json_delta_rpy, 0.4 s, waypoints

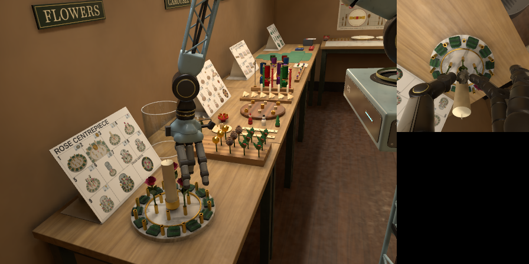R 651 -32 168, 8 6 -100, -54 84 0, 27, tips 0 -26 176, 30 108 169, 0 24 178, -30 107 169. Camera 377 817 692, 23 -88 -41, -97 -22 -7

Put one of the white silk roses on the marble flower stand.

{"arm": {"position": {"x": -0.1, "y": -0.1, "z": -10.5}, "rotation": {"roll": 0.0, "pitch": -0.1, "yaw": 0.0}, "grip": 0.08, "thumb": {"thumb_x": 0.0, "thumb_y": 2.4, "thumb_z": -0.5}, "index": {"index_x": 0.0, "index_y": 0.5, "index_z": -0.7}, "middle": {"middle_x": 0.0, "middle_y": -3.7, "middle_z": -1.1}, "ring": {"ring_x": 0.0, "ring_y": 0.1, "ring_z": -0.1}}}
